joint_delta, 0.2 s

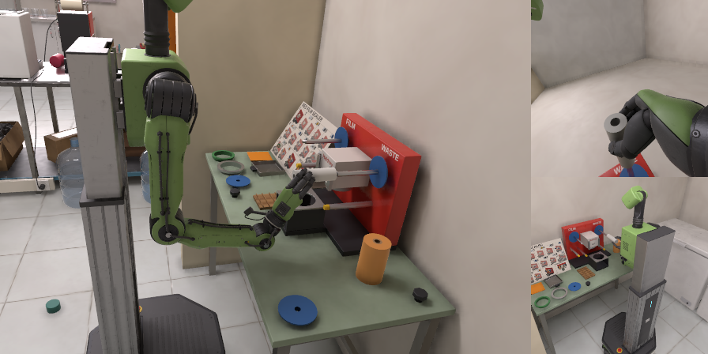R joints -8 2 89 65 57, 453 -139 266, 72 52 46, -2 -64 76, 33, tips 15 22 124, 21 69 125, 3 70 125, -12 64 121. Torso joints 701. Base. Camera 18 -1106 775, 28 85 -44, 96 -27 8

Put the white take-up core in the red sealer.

R515500486499500485t500519496i499489497m501493498r500498500 B500500500
